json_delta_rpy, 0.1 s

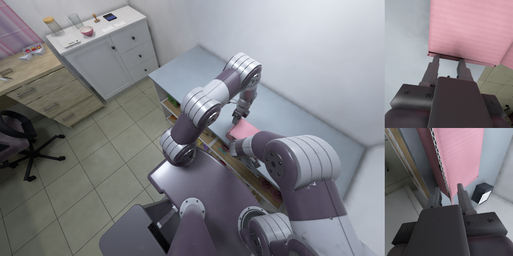R 352 -18 118, 58 -20 -79, 81 2 59, 36. L 479 135 79, 0 -7 -100, -100 -3 0, 40. Base. Camera -16 44 790, 32 31 -89, 70 -71 0

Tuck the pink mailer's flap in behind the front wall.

{"right": {"position": {"x": -0.7, "y": 0.3, "z": 0.3}}}
